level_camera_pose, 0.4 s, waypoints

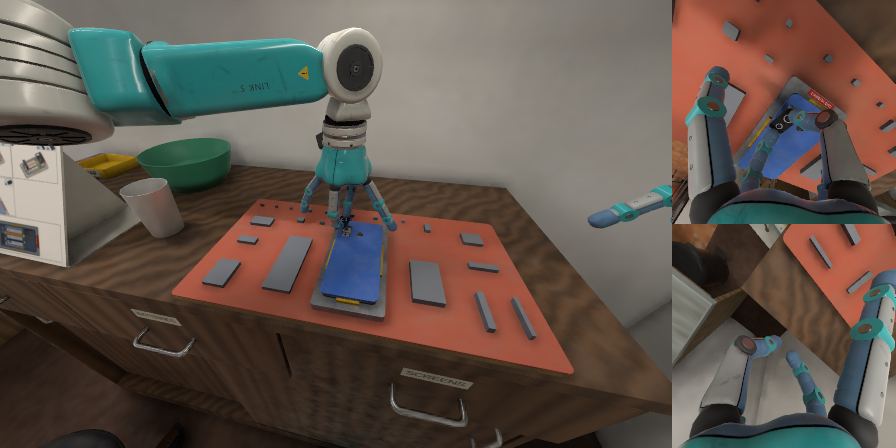R 362 146 164, 0 100 1, 20 -1 98, 12, tips 0 -13 123, 96 0 108, 0 12 123, -96 0 109. L 12 225 319, 0 100 0, 37 0 93, 20, tips 0 16 123, 76 0 122, 0 -17 123, -85 0 118. Base. Camera 292, 0 60 80, 100 0 0
R591536291500600501520499598012t500500500i500500500m500500500r500500500 L503556330500600500537500593020t500500500i500500500m500500500r500500500 B500500500

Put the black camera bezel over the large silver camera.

R590537291500600500520500598012r500500501 L505559329500600500520500598006t500488494i501500500m500517491r499500500 B501500501
